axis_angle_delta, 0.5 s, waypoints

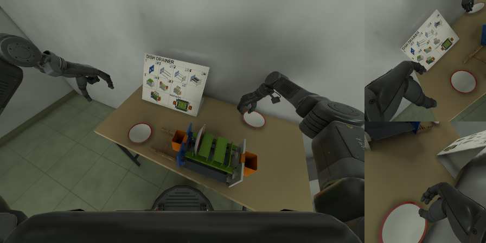R 567 -388 64, -4 -25 -97, 16 95 -25, 19, tips 15 30 124, 24 63 125, 6 64 125, -10 40 66, -22 39 60. L 482 343 292, 0 0 -100, -82 57 0, 84, tips 15 3 125, 23 -96 126, 7 -96 125, -10 -40 66, -21 -39 60. Base. Head 0 52. Camera 83 0 627, 59 0 -81, 0 -100 0

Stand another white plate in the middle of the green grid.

right position: -0.2 -0.7 -4.9; rotation: -0.79 -0.61 0.03 0.6; gripper: 1.9; thumb: 0.0 0.0 -0.1; index: 0.0 0.0 0.0; middle: 0.0 0.0 0.0; ring: 0.0 -0.1 0.0; little: 0.0 0.0 0.0
left position: 0.0 0.0 0.0; gripper: 8.4; thumb: 0.0 0.0 0.0; index: 0.0 0.0 0.0; ring: 0.0 0.0 -0.1; little: 0.1 0.0 0.0
base: 0.0 0.0 0.0
head: -0.1 -0.1
